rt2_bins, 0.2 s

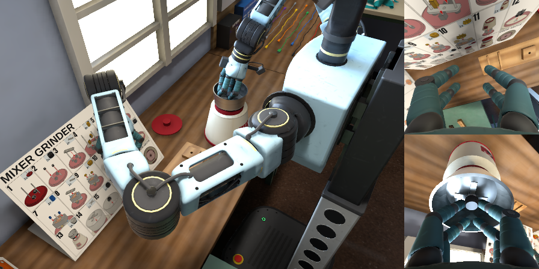R 351 -37 200, 23 17 -96, -59 81 0, 19, tips 19 -17 131, 19 18 131, -19 11 129, -19 -11 129. L 426 358 200, -1 0 -100, -23 -97 0, 43, tips 19 30 131, 19 -30 131, -19 -29 131, -19 30 131. Base. Camera -68 674 815, 42 -57 -70, -81 -58 0

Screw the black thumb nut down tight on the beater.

0 128 128 128 128 128 126 246 128 128 128 128 129 128 128 128 128 128 128 128 128 128 128 128 128 128 156 128 128 128 128 128 128 128 128 128 128 128 128 128 128 128
